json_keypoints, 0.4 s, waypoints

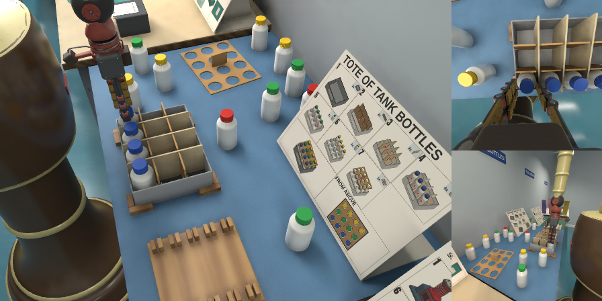R 321 -86 128, 2 -1 -100, -1 -100 1, 45. Base. Camera 322 -855 777, 22 63 -75, 94 -34 0
{"arm": {"points": [319.5, -85.0, 247.8, 321.8, -53.6, 127.5, 321.0, -118.5, 128.1]}, "base": [0.0, 0.0, 0.000]}

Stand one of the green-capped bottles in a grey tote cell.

{"arm": {"points": [321.6, -88.3, 268.4, 324.0, -55.0, 148.1, 323.0, -123.9, 148.7]}, "base": [0.2, 0.1, 0.000]}
